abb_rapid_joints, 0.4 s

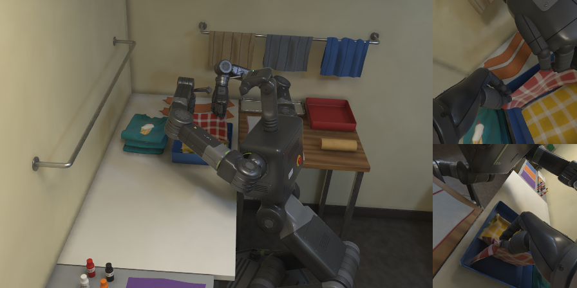R joints 96 69 -66 106 131 -98 -66, 375 -280 149, 0 0 -100, -39 92 0, 0, tips 10 38 124, 18 49 125, 4 52 126, -13 48 121, -28 49 109. L joints 116 -7 -94 62 106 -55 2, 518 -220 149, 1 1 -100, -38 92 0, 0, tips 16 -37 126, 23 -51 126, 5 -51 125, -13 -47 122, -27 -48 109. Torso joints 184. Base. Camera -393 1483 1246, 34 -76 -55, -90 -44 4
T_ROB_R: MoveAbsJ [96.0,68.8,-65.5,105.6,130.8,-98.3,-66.1], vmax, fine, tool0;
T_ROB_R: g_MoveTo 0.0;
T_ROB_R: Set_thumb [9.7,38.4,124.1];
T_ROB_R: Set_index [18.2,48.6,124.9];
T_ROB_R: Set_middle [4.2,51.9,126.2];
T_ROB_R: Set_ring [-12.9,47.6,121.4];
T_ROB_R: Set_little [-27.6,48.8,109.1];
T_ROB_L: MoveAbsJ [116.1,-7.5,-94.1,62.3,105.7,-55.4,2.5], vmax, fine, tool0;
T_ROB_L: g_MoveTo 0.0;
T_ROB_L: Set_thumb [15.9,-36.9,125.5];
T_ROB_L: Set_index [23.0,-50.5,125.8];
T_ROB_L: Set_middle [4.6,-51.0,125.1];
T_ROB_L: Set_ring [-12.8,-47.0,121.8];
T_ROB_L: Set_little [-27.1,-48.5,109.2];
Set_torso [183.9];
Set_base [0.0,0.0,0.0];

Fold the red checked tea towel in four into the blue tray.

T_ROB_R: MoveAbsJ [94.6,67.9,-65.8,111.3,129.8,-93.2,-62.0], vmax, fine, tool0;
T_ROB_R: Set_thumb [17.8,61.8,114.8];
T_ROB_R: Set_index [19.9,36.4,120.0];
T_ROB_R: Set_middle [4.9,42.8,121.7];
T_ROB_R: Set_ring [-12.7,47.8,121.6];
T_ROB_R: Set_little [-27.8,49.0,109.1];
T_ROB_L: MoveAbsJ [114.9,-0.5,-93.7,73.1,101.3,-54.1,7.2], vmax, fine, tool0;
T_ROB_L: Set_thumb [17.3,-64.9,113.8];
T_ROB_L: Set_index [19.3,-36.3,120.0];
T_ROB_L: Set_middle [4.8,-45.4,122.1];
T_ROB_L: Set_ring [-12.8,-47.6,121.7];
T_ROB_L: Set_little [-27.5,-49.2,109.1];
Set_base [-0.2,0.0,0.0];
